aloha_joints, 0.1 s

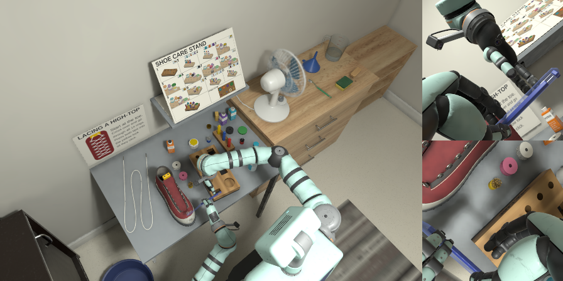R joints 91 35 -73 80 127 -115 111, 492 -49 170, -62 2 -78, 77 -18 -61, 29, tips 13 19 105, 17 60 105, 3 60 105. L joints 29 21 -59 116 -36 -79 104, 474 0 146, 82 -18 -54, -55 -3 -83, 5, tips 13 -27 104, 18 -45 105, 4 -45 105. Torso joints 233. Base. Camera 42 364 1505, 42 -36 -83, -62 -78 3
[0.504, 0.360, -1.024, 2.025, -0.633, -1.373, 1.812, 0.06, 0.013, -0.027, 0.104, 0.018, -0.045, 0.105, 0.004, -0.045, 0.105, 1.595, 0.607, -1.280, 1.404, 2.209, -2.009, 1.941, 0.35, 0.013, 0.019, 0.105, 0.017, 0.060, 0.105, 0.003, 0.060, 0.105, 0.233, 0.000, 0.000, 0.000]

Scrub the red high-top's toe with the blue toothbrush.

[0.504, 0.360, -1.024, 2.025, -0.633, -1.373, 1.811, 0.00, 0.014, -0.046, 0.096, 0.017, -0.034, 0.100, 0.004, -0.038, 0.102, 1.556, 0.624, -1.277, 1.440, 2.209, -1.970, 1.959, 0.35, 0.013, 0.018, 0.105, 0.017, 0.060, 0.105, 0.003, 0.060, 0.105, 0.233, 0.000, 0.000, 0.000]
